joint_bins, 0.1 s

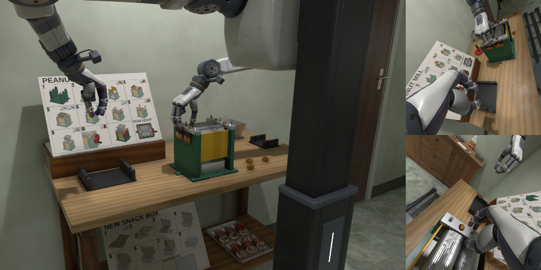R joints 61 23 -92 98 72 -45 -17, 419 72 966, 0 1 -100, 0 100 1, 27, tips 14 22 125, 24 65 126, 6 64 125, -10 43 56, -22 42 51. L joints 74 92 -98 110 114 -40 -55, 407 389 1049, 0 0 -100, -57 82 0, 17, tips 15 -31 124, 24 -63 126, 7 -63 125, -10 -40 66, -21 -39 60. Torso joints 876. Base. Camera -586 644 1261, 81 -52 -28, -54 -84 1

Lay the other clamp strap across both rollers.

131 130 130 132 129 125 131 101 128 129 128 128 128 128 128 127 128 128 129 127 129 127 132 128 128 128 128 128 128 128 44 128 128 128 128 128 128 128 128 128 128 128 128 128 128 128 128 128 128 128
